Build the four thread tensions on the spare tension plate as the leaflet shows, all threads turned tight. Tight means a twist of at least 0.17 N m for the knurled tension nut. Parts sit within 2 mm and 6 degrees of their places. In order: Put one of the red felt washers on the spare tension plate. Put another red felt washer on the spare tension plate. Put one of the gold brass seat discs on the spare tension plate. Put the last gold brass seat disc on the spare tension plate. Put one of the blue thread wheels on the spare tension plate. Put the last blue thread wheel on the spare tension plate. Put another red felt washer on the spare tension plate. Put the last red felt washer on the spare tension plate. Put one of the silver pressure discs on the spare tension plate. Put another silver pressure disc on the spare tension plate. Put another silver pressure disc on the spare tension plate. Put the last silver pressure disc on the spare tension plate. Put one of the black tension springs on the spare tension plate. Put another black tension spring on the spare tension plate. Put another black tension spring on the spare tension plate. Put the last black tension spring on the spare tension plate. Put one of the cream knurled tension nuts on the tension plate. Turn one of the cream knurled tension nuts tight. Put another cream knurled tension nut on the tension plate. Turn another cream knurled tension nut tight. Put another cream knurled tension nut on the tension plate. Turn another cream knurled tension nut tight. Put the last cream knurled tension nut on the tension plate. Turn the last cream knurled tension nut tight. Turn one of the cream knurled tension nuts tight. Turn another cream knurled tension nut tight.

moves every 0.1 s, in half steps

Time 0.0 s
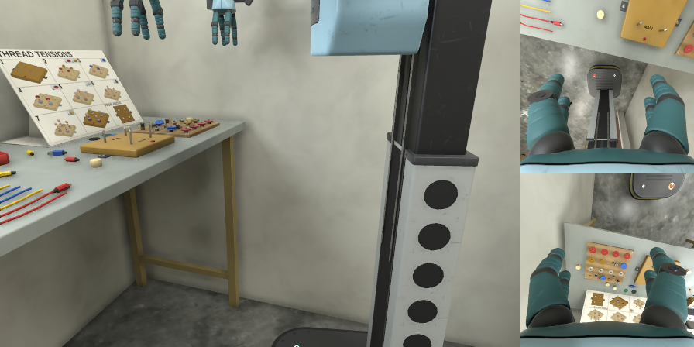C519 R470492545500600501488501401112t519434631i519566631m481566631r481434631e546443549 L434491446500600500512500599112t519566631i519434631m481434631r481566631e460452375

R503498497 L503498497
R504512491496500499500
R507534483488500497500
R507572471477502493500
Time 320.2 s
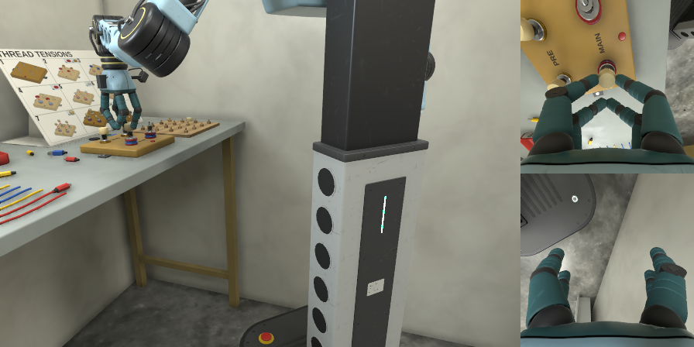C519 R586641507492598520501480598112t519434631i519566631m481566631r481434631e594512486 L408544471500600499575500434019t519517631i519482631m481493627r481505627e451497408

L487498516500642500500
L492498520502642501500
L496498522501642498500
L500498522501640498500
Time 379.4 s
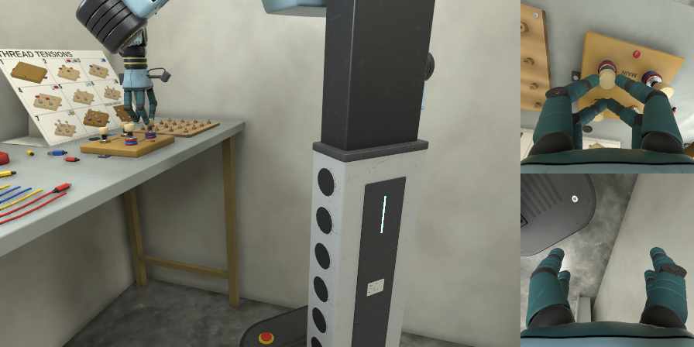C519 R586641507492598520501480598112t519434631i519566631m481566631r481434631e593512486 L414544495500600500484500401017t519517630i519483630m481495626r481505626e430487421

L506498513500580500500
L506498511500570500500
L505498509500558500500
L506498507500548500500
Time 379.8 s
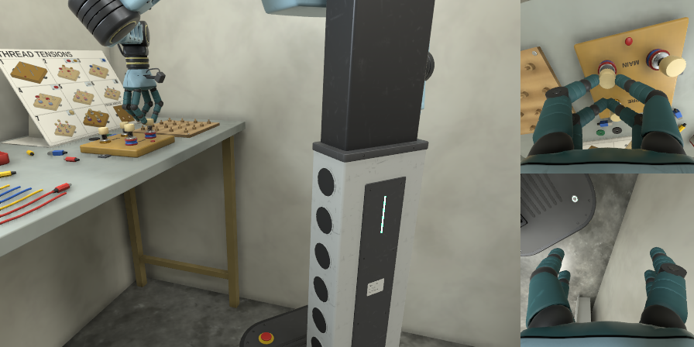C519 R586641507492598520501480598112t519434631i519566631m481566631r481434631e593512486 L414544497500600500445500417017t519517630i519483630m481495626r481505626e427484422

L505498504502532501500
hold
hold
L502498501
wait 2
L502498501500502500500
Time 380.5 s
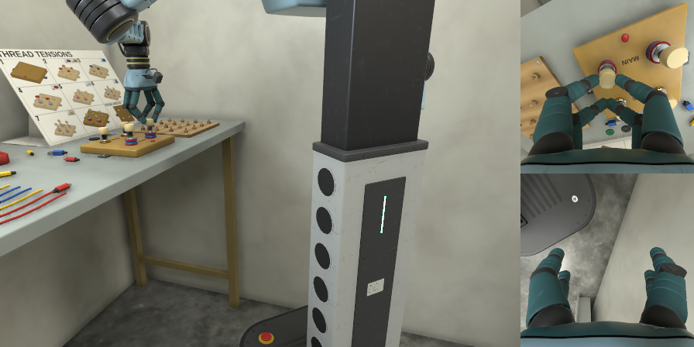C519 R586641507492598520501480598112t519434631i519566631m481566631r481434631e593512486 L414544497500600500437500423017t519517630i519483630m481495626r481505626e426483422

L504498501500506500500
L505498504498520499500
L507498505498534499500
L509498506500546500500
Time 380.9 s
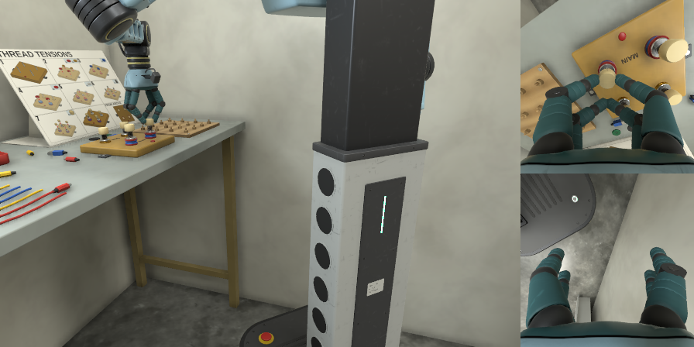C519 R586641507492598520501480598112t519434631i519566631m481566631r481434631e593512486 L415544498500600500427500431018t520517630i519483630m481495626r481505626e426482423

L509498506500554500500
L508498507500554500500
L508498507500548500500
L507498505500532500500
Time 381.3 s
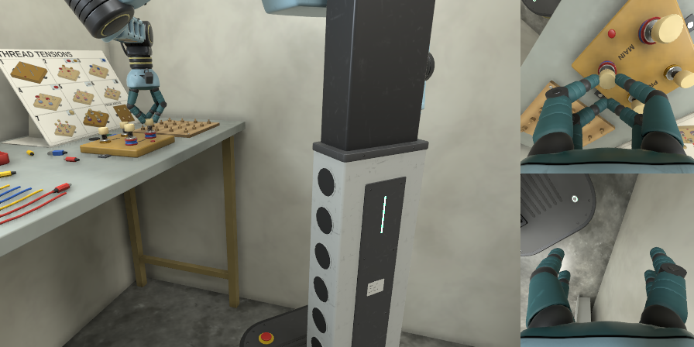C519 R586641507492598520501480598112t519434631i519566631m481566631r481434631e593512486 L416544498500600500410500455017t520517630i519483630m481495626r481505626e424480423

Li501539475
L504498501500508500500i501539475
Li502539475e504506500
Li502539475
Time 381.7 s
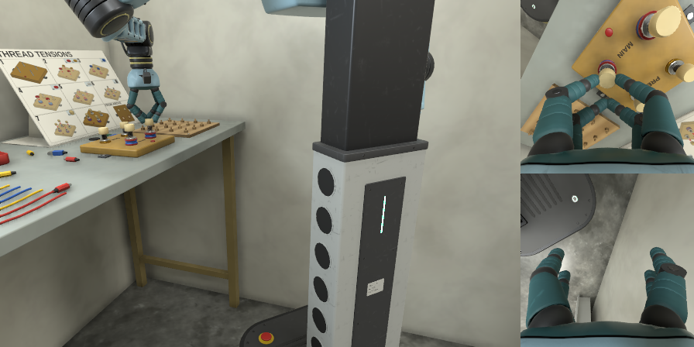C519 R586641507492598520501480598112t519434631i519566631m481566631r481434631e593512486 L416544499500600500408500460017t520517630i519483630m481495626r481505626e424480423

Li502539475
Li502539475
Li502539475
Lt498475487i502539475
L504498501500506500500i502539475
L506498502500520500500i502539475
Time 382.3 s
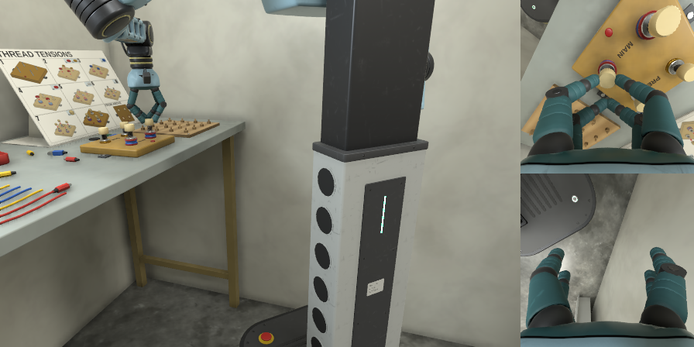C519 R586641507492598520501480598112t519434631i519566631m481566631r481434631e593512486 L416544499500600500408500461017t519517630i519483630m481495626r481505626e424481423

L507498503500534500500i502539475
L510498502499548502500i502539475
L512500503500554500500i502539475
L513500499500554500500i502539475
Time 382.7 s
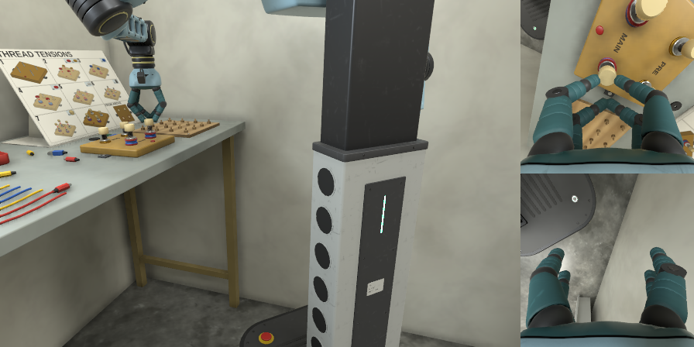C519 R586641507492598520501480598112t519434631i519566631m481566631r481434631e593512486 L417544500500600500401500488016t518516629i519484630m481495626r481505626e423479424

L513500494500548500500i502538475
L508498490500532500500i502537475
Li502537475
L503500488497506501500t501476488i502537476
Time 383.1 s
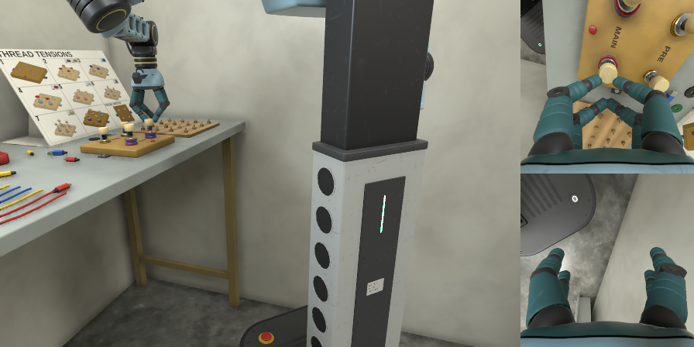C519 R586641507492598520501480598112t519434631i519566631m481566631r481434631e593512486 L419544501500600501400500505013t517515629i519486630m481495626r481505626e423478424

Lt502477489i502536476
L501498487i502536476
Li502536476
Lt501482492i502529483m500520487r500480487
L501498487498496499500t500494498i501510496m500507497r500493497
L499500487498490499500t500501500i500499500m500499500r500501500
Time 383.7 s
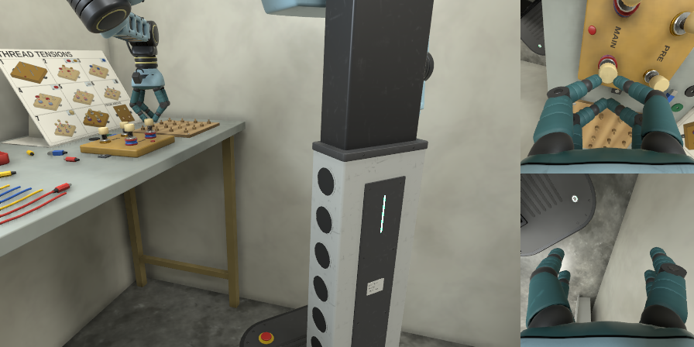C519 R586641507492598520501480598112t519434631i519566631m481566631r481434631e593512486 L419544501500600500400500506014t517516629i519485630m481495627r481505627e423478424

L497500486500478500500t500503500i500497500m500497500r500503500
L494500487500460500500t500504500i500496500m500496500r500505500
L488500491500424500500t501508500i500492500m500486502r500513502
L485500494498392499500t501510501i500492500m500485503r500515503
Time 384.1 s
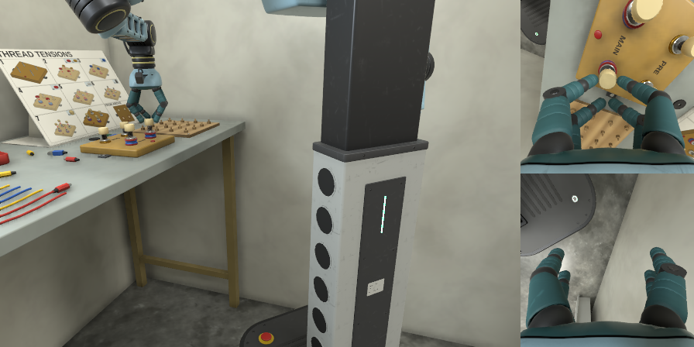C519 R586641507492598520501480598112t519434631i519566631m481566631r481434631e593512486 L417544499500600501402500483026t517522630i519479631m481489628r481511627e423479423

L481500493498370499500t501506501m500487503r500513503e521530495
L484498487499362502500t501501501i500498500m500492502r500508502e525532491
L488498482499360502500m500495501r500505501e529534488
L492498477499360502500r500503501
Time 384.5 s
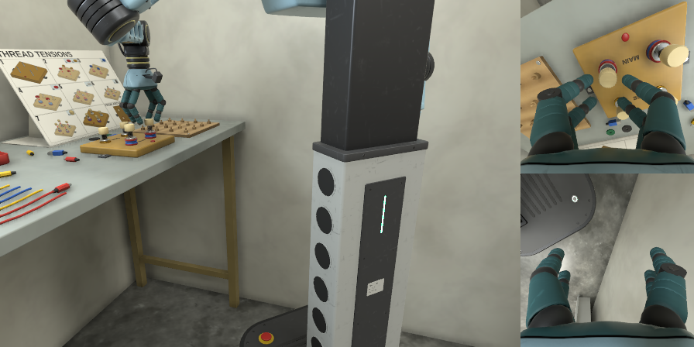C519 R586641507492598520501480598112t519434631i519566631m481566631r481434631e594512486 L414544497500600500445500417037t518527631i519474631m481476631r481524630e427484422

L496500477500360500500t500499500
L501500477500368500500
L502500484500408500500
L504498491499452502500
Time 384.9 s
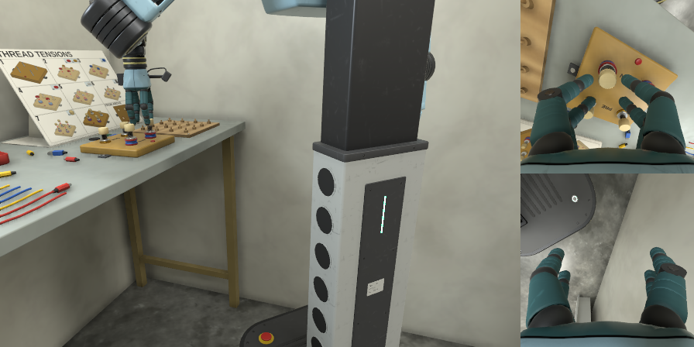C519 R586641507492598520501480598112t519434631i519566631m481566631r481434631e594512486 L414544494501600501519500402036t519526631i519474631m481475631r481526631e433490420

hold
hold
hold
hold
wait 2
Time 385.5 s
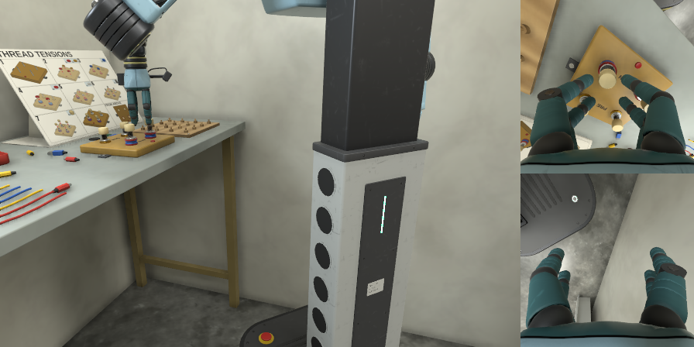C519 R586641507492598520501480598112t519434631i519566631m481566631r481434631e594512486 L414544493500600500525500403036t519526631i519474631m481475631r481526631e434490419

L502498501
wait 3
L501500498t500488500i500511500m500511500r500489500
L498500499500502500500
Lt500497500i500502500m500502500r500498500
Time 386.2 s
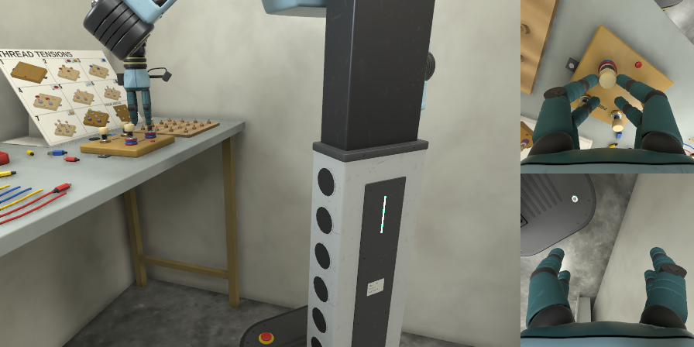C519 R586641507492598520501480598112t519434631i519566631m481566631r481434631e594512486 L413544493500600500525500403022t519519632i519481631m481483631r481518631e433490420

L500498500500502500500t500495497i500509497m500509497r500491496
L500498500500502500500t500485492i500523489m500521489r500478489
Lt500476488i500535480m500533480r500466480
Lt500475488i500535479m500528482r500472482
